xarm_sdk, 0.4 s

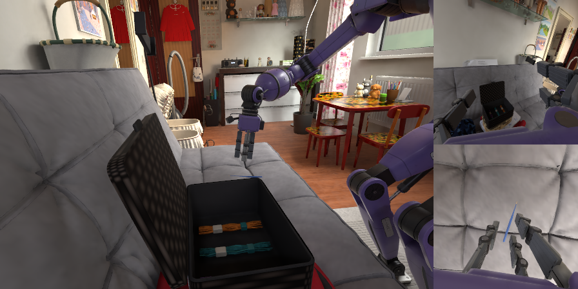R 548 -293 109, 16 10 -98, -14 -98 -12, 32. L 411 411 628, 85 -52 -7, -48 -82 32, 128. Camera 730 552 462, -8 -94 -33, -99 10 -4
right.set_servo_cartesian([547.6, -292.7, 109.1, -173.2, -8.0, -8.9])
right.set_gripper_position(209)
left.set_servo_cartesian([411.2, 410.7, 627.8, 102.4, -70.6, 46.7])
left.set_gripper_position(850)

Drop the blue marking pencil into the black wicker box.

right.set_servo_cartesian([548.8, -297.1, 43.2, -179.8, -0.5, -13.0])
left.set_servo_cartesian([411.2, 410.8, 627.7, 102.2, -70.7, 46.9])
